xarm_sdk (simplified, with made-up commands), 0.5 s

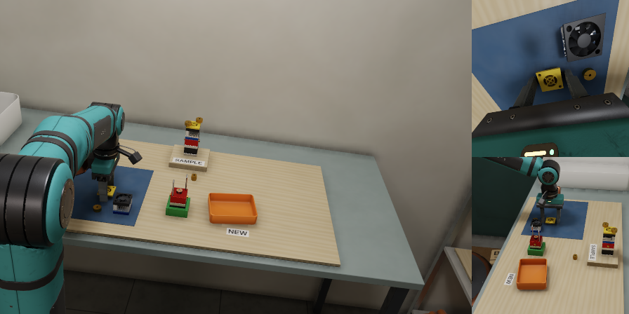R 595 165 851, 0 0 -100, -97 -24 0, 56. Camera -322 -348 1652, 83 15 -53, 26 -96 13
arm.set_servo_cartesian([595.3, 164.9, 851.4, -179.8, 0.0, -76.1])
arm.set_gripper_position(433)

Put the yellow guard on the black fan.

arm.set_servo_cartesian([595.2, 165.0, 861.0, -179.8, 0.0, -76.2])
